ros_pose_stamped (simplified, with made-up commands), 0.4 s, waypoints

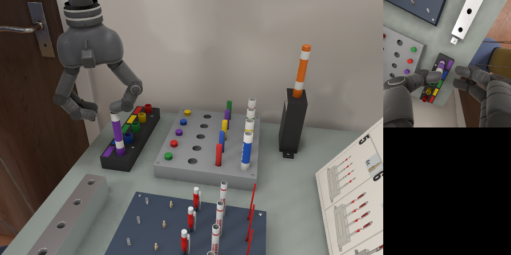R 501 -45 99, 2 0 -100, -100 -9 -2, 24, tips 0 -23 157, 15 24 160, -15 23 160. Camera 633 -598 418, 6 83 -55, 100 -8 -1
pose: {position: {x: 0.5012, y: -0.0448, z: 0.0988}, orientation: {x: -0.737, y: 0.675, z: -0.010, w: 0.006}}
gripper: {position: 0.0238}
thumb: {thumb_x: 0.0000, thumb_y: -0.0229, thumb_z: 0.1566}
index: {index_x: 0.0152, index_y: 0.0238, index_z: 0.1598}
middle: {middle_x: -0.0152, middle_y: 0.0229, middle_z: 0.1599}

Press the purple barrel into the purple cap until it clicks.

pose: {position: {x: 0.5012, y: -0.0448, z: 0.1138}, orientation: {x: -0.738, y: 0.675, z: 0.002, w: 0.001}}
gripper: {position: 0.0329}
thumb: {thumb_x: 0.0000, thumb_y: -0.0321, thumb_z: 0.1658}
index: {index_x: 0.0152, index_y: 0.0240, index_z: 0.1597}
middle: {middle_x: -0.0152, middle_y: 0.0224, middle_z: 0.1598}
